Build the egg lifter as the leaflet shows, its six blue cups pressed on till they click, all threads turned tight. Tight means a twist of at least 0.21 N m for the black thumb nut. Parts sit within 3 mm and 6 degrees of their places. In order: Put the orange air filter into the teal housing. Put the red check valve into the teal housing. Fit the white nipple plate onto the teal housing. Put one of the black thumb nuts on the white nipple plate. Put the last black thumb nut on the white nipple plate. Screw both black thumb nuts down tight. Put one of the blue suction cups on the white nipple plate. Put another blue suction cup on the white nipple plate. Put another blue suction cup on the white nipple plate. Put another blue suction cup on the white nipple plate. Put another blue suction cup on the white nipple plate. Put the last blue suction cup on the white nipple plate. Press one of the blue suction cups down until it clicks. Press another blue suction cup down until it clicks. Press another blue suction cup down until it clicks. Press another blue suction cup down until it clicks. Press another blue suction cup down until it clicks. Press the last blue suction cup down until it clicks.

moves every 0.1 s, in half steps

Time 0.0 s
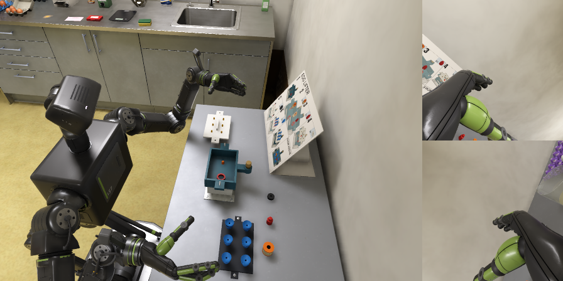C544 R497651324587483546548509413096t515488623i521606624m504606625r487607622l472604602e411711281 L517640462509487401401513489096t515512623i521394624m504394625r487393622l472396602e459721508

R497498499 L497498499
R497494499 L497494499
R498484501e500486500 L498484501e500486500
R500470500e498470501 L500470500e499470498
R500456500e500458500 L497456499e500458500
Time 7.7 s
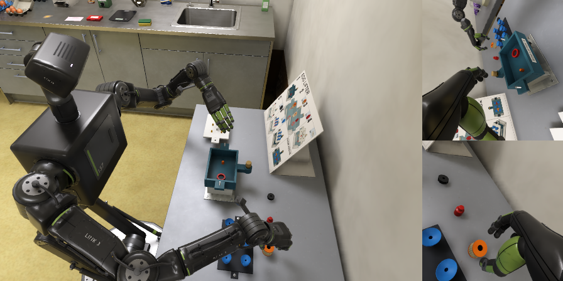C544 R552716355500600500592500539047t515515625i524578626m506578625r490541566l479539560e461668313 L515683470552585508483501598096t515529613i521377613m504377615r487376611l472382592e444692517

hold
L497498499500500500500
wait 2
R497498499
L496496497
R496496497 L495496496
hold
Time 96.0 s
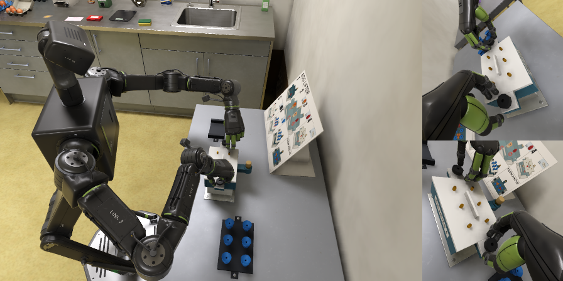C544 R510703407500600501585499552031t515524624i524572625m506570625r490542557l478542551e468665320 L523703458505600499493502600041t514481624i525425626m506426625r490459563l479461558e459670518

Rm501506500r500498507l501498506 Lt501501500
Rl500499503 Li499500500r500500502
Rm500499500r500500504l501498503 Lt500498500r500500502l500500501
Rm500499500r500500502l501499503
R497492499r500500502 L494492506501502502500r500501501
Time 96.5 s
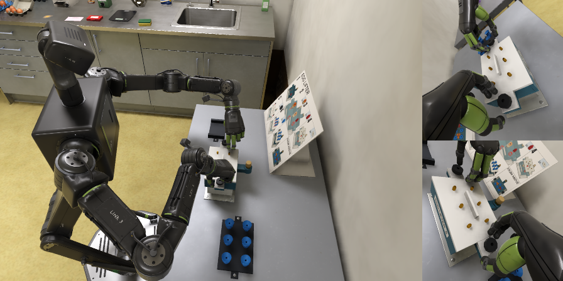C544 R511703407500600500585500552042t515518624i524575625m506575625r490541564l479539557e468665320 L523703458505600499493501600042t515482624i524424626m506424625r490459566l479461560e459670518

R497484499 L488486511502502503500
R498478501r500500501l500500501 L483480510
R499476503 L480480505501502502500
R499482503 L476488502
R499492503 L472496499500500500500
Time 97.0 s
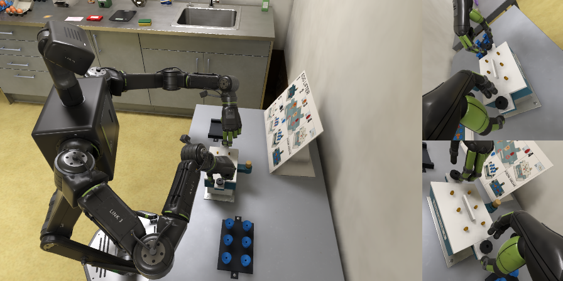C544 R511699407500600500585500552042t515518624i524575625m506575625r490541566l479539559e469663321 L519699459503600500494500600042t515482624i524424626m506424625r490460566l479461560e458669521

R499498503 L479500500
hold
hold
R497508499t500503500i500497500m500498500 L503506496500500504500t500498500i500503499m500503500
R497516499498500501500t501505500i500498500 L507512492499500507500t501495499i500504499m500502499r500500499
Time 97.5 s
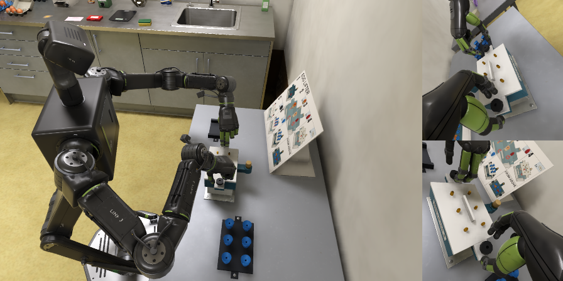C544 R511700407500600500585500552041t515519624i524575625m506575625r490541566l479539559e469663321 L517700459502600500494500600041t515481624i524425626m506425625r490460566l479461560e457670521

R499518498t500502500i500498500m500498500 L506514494t500498500i500502500m500502500r500499500
R500514500500500500500t501507499i500497499m500496499r500500499 L500514500t500493499i500503500m500503499r500500499l500500499
R498510501t500499500i500499500m500499500r500499500 L497512502t500502500i500499500m500499500r500500501l501500500
R496506500 L497506502500500500500t500502500i500499500m500500501l501500500
Ri500501501r500500501 Lt500503501i500499500m500499501
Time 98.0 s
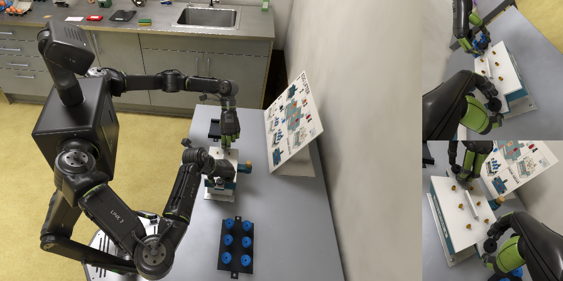C544 R511703407500600500585500552033t515523624i524572625m506572625r490540565l479539559e469665321 L518704458500600500494500600035t515477624i524428625m506427625r490460566l479461559e457671520

Rm500501500 L497500499
hold
hold
R498498501500496500500i500499500 L498500501500496500500t500498500r500500499
R498498501500490500500t500505499i500496499m500497499r500500499 L497500499500490500500t500494499i500502500m500502500l500500499
R498498501500480500500t501511499i499493499m500494499r500500497l500501498 L498500501500480500500t501489498i500504500m500505499r500500497l500500498
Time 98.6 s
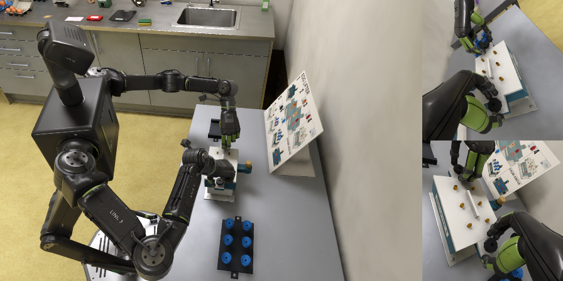C544 R511704407499600500583500555035t515522624i524571625m506572625r490540566l479539559e468665320 L518704458500600499490501600034t515477624i524428625m506428625r490460566l479461559e457672520

R498498501500468500500t501517496i499491498m500492498l501500497 L498500501500468500500t500501500i500501500m500501500r499500500l499500500
R498498501500450500500t500497501i500503501m500502501r500500501l500500501 L498500501502450499500r500500501l500500501
R499496498502434499500t499492502i501506501l500500502 L498500501502434499500t500505501i500498501
R499496498502422499500t499491502i501506501 L497500502500424500500t500502500
R500498500500416500500t499496500 L498502501500418500500i500497501
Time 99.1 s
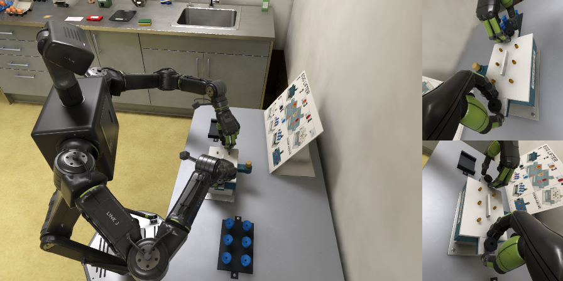C544 R511704407500600500545500589034t515522625i524571626m506571625r490540566l478539559e467663318 L518703458500600500443500582033t515478624i524430625m506429625r490460566l479461560e451673527

R498498501500412500500t500500499i500501500 L500502500500414500500e493500508
R498496501502410499500t500508500i500494500m500495500 L500502500500412500500t500495500i500504500m500504500
R498496501503422501500t500505500 L499502503500424500500i500505500
R498498501502438499500t500505500i500494500m500495500 L498502501502440499500i500505500m500505500
R497498502500458500500t500505500i500494500m500495500 L497500504503458501500t500496500i500505500m500504500
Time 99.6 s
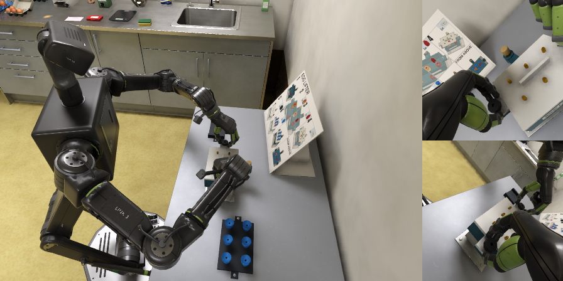C544 R511704407500600501472499596025t515527624i524566626m506567625r490540566l478539560e474665328 L518704458500600499403500524025t515474624i524435625m506433625r490460566l479461560e452675525

R496498500500476500500i500494500m500495500 L497498502500476500500t500501500i499500500m500504500
R497498499499494498500t500499500i500493500m500499500 L497498502500494500500t500499500i500501500m500501500
R497498499497506499500t500506498i499495498m500496498e500490496 L496498500503506501500t501492498i499504499m500503498r500500499l500500499
R497498499498520501500t501515496i498492497m500493497r500500497l500500497 L497498499502520499500t502484496i499508498m500507497r500500497l500500497
R497498499500532500500t502523493i498490496m499490496l501500497 L497500499500532500500t502479493i498512496m499511495
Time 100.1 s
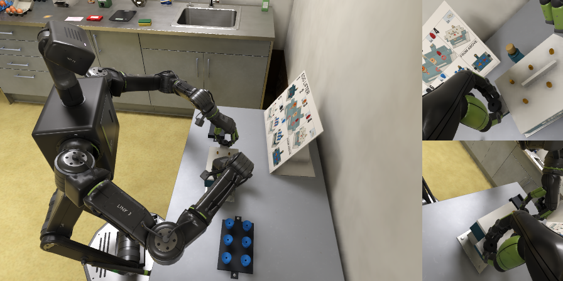C544 R511704407499600500469500595020t515529624i524563626m507565625r490540565l478539559e475664328 L518704458500600500402500521022t515472624i524435626m506434625r490460565l479461558e453675525

R497498499499550498500m499490496r500500497 L496500500500548500500t501480494m499510496r500500497l501500497
R497498499499566498500i498489497m499488496r500500497l501501498 L495500498501566502500i499512496r500500497
R498498501500576500500t503521493l501501498 L495500498499580503500t498480493r500500497l501499498
R500500500500584500500i498489496r500500497l500500498 L494500497498588501500r500500497l500500498
R497500499500588500500r500500497l500500498 L493500495498592501500
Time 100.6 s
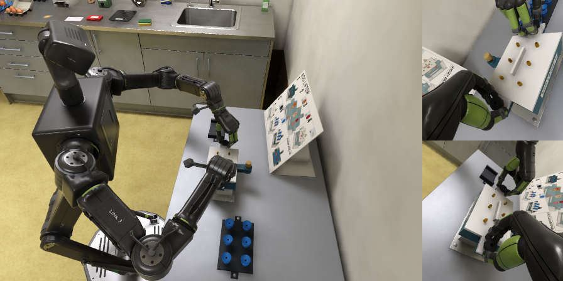C544 R511704407499600499523501597018t515529624i524562626m506564625r490540561l479540555e468663319 L519704459500600500426500567021t527471624i521430626m505440623r490460561l479460555e451672529

R497500499500588500500e492518498 L490500490499594503500r500499497l500500498
R497500499500588500500m500490496r500501497l500501498 L483502486499596503500t498485495m501500500l500499498
R497500499499590498500 L476502486500598504500
R495498498497584499500 L470500487501592506500t502491497i503519495m500501500r499499499l500499499
R493496499500488500500t501523492i498491497m500492496r499501499l500501499 L489494501500488500500r499499499l500499499
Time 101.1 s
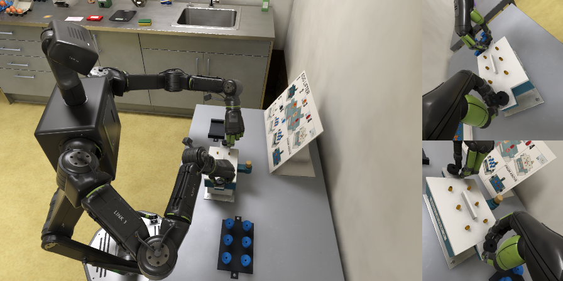C544 R512704407499600501591501542018t516528625i524561625m506562625r490541557l479541552e469667322 L523704459503600499505501600001t516456619i518434626m506445621r490459557l479459552e460669517

Li504516496m500500501
Lt500497500i501512497m500502501r500499499l500499499
Rt499520493i497488496m499489496r500502499 Lm500503500r500498499
R497496502
L497498502500500500500t502498499
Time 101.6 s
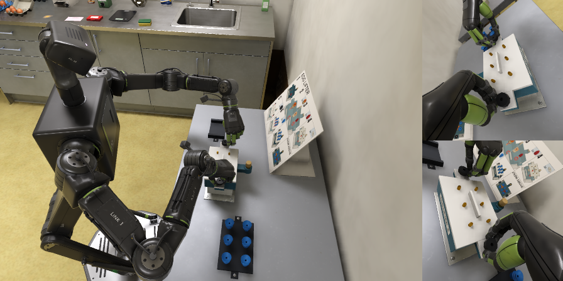C544 R511703407499600501580500559018t516530624i524563626m506564625r490543556l478542551e467666320 L523703459504600500484501599000t515452619i522440625m506446622r490457556l478458551e457670521

hold
Lt501495498i500512496m500505498
hold
L497498502500500500500m500504499
Lt501494498i498512496m500504499
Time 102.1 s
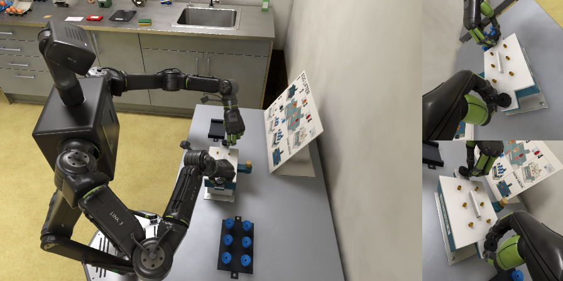C544 R511703407499600501580500560018t516530624i523563626m506565625r490543556l478542551e467666320 L524703459505600499483501599000t516452619i524443625m506447622r490457556l478458551e457670521

hold
Lm500505498
Lt501494498i498512496
Rt500510497i499494498m500494498 Lt500497499i499509497m500502499r500500501l500500501
Rt500501500i500499500m500499500 Lt499510502i500498499m500492501r500501502
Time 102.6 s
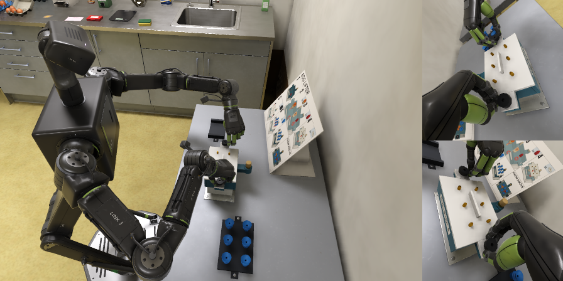C544 R511703407499600501580500560019t515530624i523563626m506565625r490543556l478542551e467666320 L524703459505600499483502599000t517452620i523444625m506447623r490457556l478458551e457670521

Rt500498500i500502500m500502500 Lt499525504i501486500m500481502r500501505l501502504
Rt500496500i500504500m500504500 Lt498529504i500483500m500479502r500502505l501503507
Rt500490500i500511500m500510500r500499502l500499501 Li501482500
Rt500490500i500511499m500511499r500500504l500500503 Li500492500r500500502
Rt500493500i500507499m500506499r500499504l500499504 Li500498500r500500502l500500502
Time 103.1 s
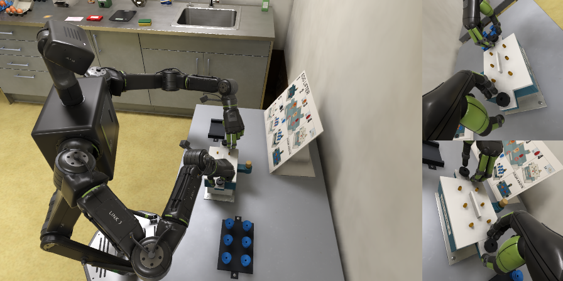C544 R510703407499600500580500560034t515522624i524572626m506572626r490543557l478541552e467666320 L523703459505600499483501599040t515480624i524424625m506426625r490459562l479461558e457670521

Rt500498500i500502500m500501500r500497504 Lr500500502
Rr500497504l501497504 Lr500500502
Rr500499504l501498503 Lr500500502
R497494502r500501503l501499503 L494494501500502500500
R498488501r500500502 L490486503501504502500r500501501
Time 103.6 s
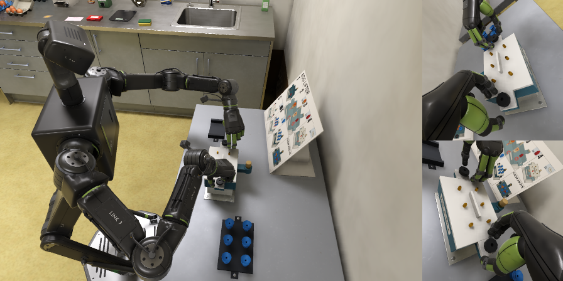C544 R511703407499600500580501560042t515519624i524576626m506576625r490540564l479539558e468666320 L523703459505600499484501599042t515482624i524425625m506425625r490459565l478461559e457670521

R500480500r500500502 L486480503r500501501
R500476500l500500501 L482480501
R498480501 L477484499
L473492497
L477500497
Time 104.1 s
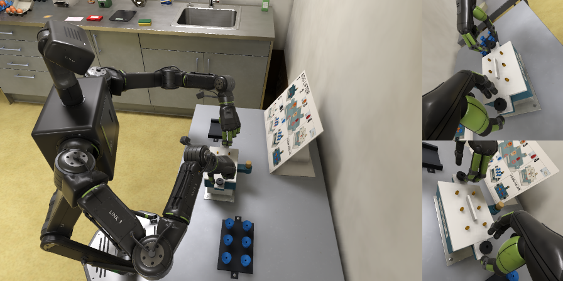C544 R511699407499600500580500560042t515519624i524576626m506575625r490540566l478539560e468664320 L518699459504600500485501599042t515482624i524425625m506425625r490460566l478461559e456670524

L487500498
hold
hold
hold
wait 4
R497506499499500498500t500503500i500498500m500498500 L504506500500500504500t501498500i500501500m500501500
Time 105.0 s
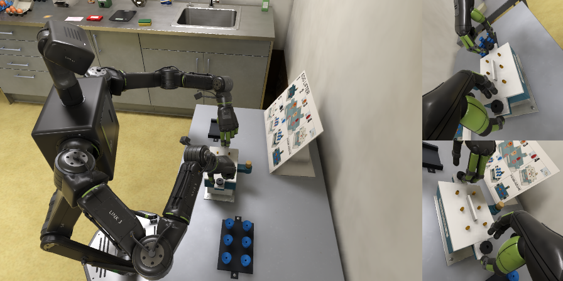C544 R511699407499600500580500560042t515519624i524576626m506575625r490540566l478539560e468664320 L517699459504600500485501599042t515482624i524425625m506425625r490460566l478461559e455670524

R496514497t500510499i500495499m500495499r500500498l500501498 L508514498500500509500t501491499i499504500m500504499r500500498l501500499
R497516499t500504499i500497499m500497499r500500499l501500500 L505516497t501497500i500501500m500502500r500499500l501500500
R498512501t500511498i499494499m500494498r500500498l501501498 L502514499t501490499i499505499m500505499r500499498l500500499
R498510501t500496501i500501501m500501501r500500501l500500501 L498510501500500500500t500503501i500500501m500500501r500500501l500500501
R498506501l500500501 L497504502i500500501
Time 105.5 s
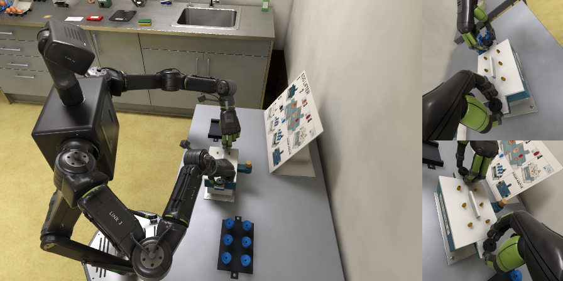C544 R511703407500600500580500560027t515527623i523570625m506570624r490540565l479539558e467666320 L518704458499600500485500599030t516474624i523429625m506429625r490459565l479461559e456671522

Rt500493501 Lt499505501
L498502501i501498500m500499500
hold
Lm500499500
Rt500502500i500498500m500499500 Lt500499500i500499500m500501500
R498498501499496498500i500499500 L497500502500496500500
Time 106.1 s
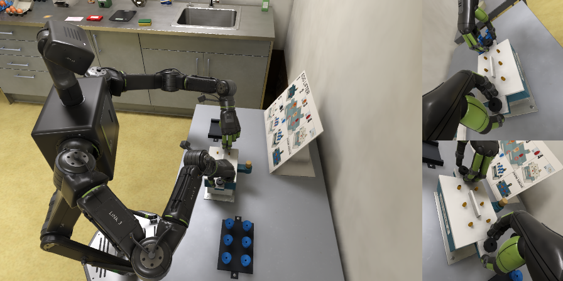C544 R511703407500600500580500560035t515522624i524572626m506572626r490540566l479539560e467666320 L518704458500600500484500599035t515479625i524429625m506428625r490460566l479461560e456671521

R497498499499490498500t500501500 L497500502500490500500
R497498499500480500500 L497500502500482500500
R498498501500470500500 L497500499500470500500
R498498501500454500500 L498500501502454499500
R497498499500438500500 L498502501502440499500
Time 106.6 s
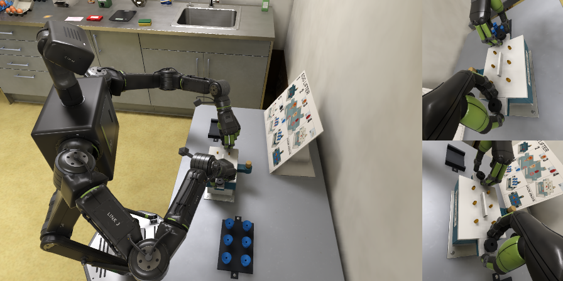C544 R511704407500600499558501582034t515522624i524571626m506572626r490540566l479539560e466665319 L518704458500600500456500590034t515478625i524428625m506429625r490460566l479461560e453672525

R499498498500426500500 L497502502500428500500
R500498500500418500500 L497502502501420502500
R498498501502416499500 L498502501501416502500
R498498501503416501500t500504500i500494500m500494500 L500502500502418499500t500495500i500504501m500505500e507500492
R498498501500428500500 L500500500502432499500i500504500
